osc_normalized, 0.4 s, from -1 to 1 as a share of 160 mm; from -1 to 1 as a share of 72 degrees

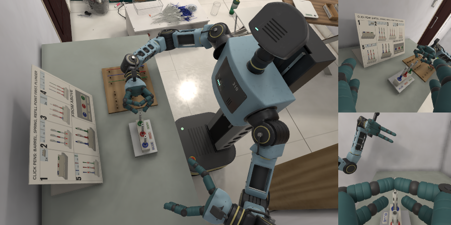R 486 20 204, 1 100 0, 100 -1 0, 0, tips 18 -6 109, 19 6 109, -19 18 119, -19 -17 118. L 434 321 306, 61 -73 -30, -66 -68 32, 112, tips 19 66 131, 19 -66 131, -19 -66 131, -19 66 131. Base. Camera 556 362 875, -23 -41 -88, -96 27 12

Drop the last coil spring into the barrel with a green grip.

[0.001, 0.002, -0.102, 0.000, 0.000, 0.000, 1.00, 0.000, 0.000, 0.000, 0.000, 0.000, 0.000, 0.000, 0.000, 0.000, 0.000, 0.000, 0.000, 0.000, 0.000, 0.000, 0.000, 0.000, 0.000, -1.00, 0.000, 0.000, 0.000, 0.000, 0.000, 0.000, 0.000, 0.000, 0.000, 0.000, 0.000, 0.000, 0.000, 0.000, 0.000]
